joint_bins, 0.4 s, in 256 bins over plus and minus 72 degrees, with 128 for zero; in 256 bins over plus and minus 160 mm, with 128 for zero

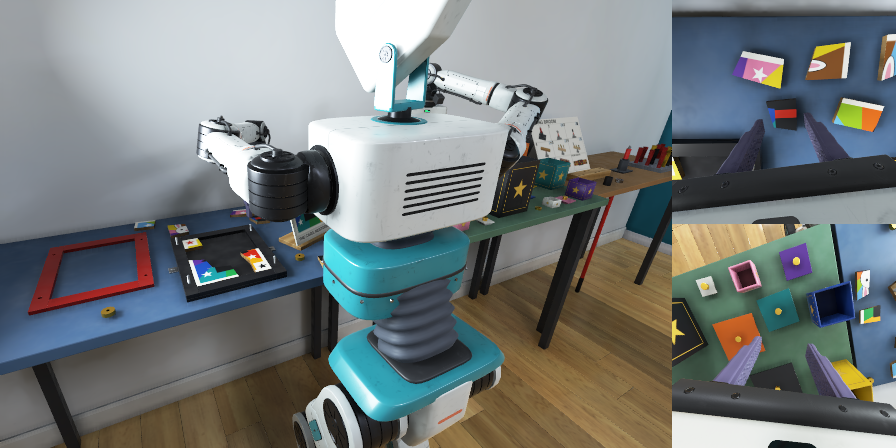R joints 124 64 -108 91 -75 103 -129, 450 -400 1029, 0 0 -100, 43 90 0, 74. L joints 93 8 -102 45 -80 83 44, 614 107 860, 0 0 -100, 14 -99 0, 67. Torso joints 313. Base. Camera -468 424 1323, 79 -44 -42, -48 -88 3

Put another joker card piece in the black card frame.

128 128 128 128 128 128 128 148 125 128 127 127 127 125 128 119 128 128 128 128
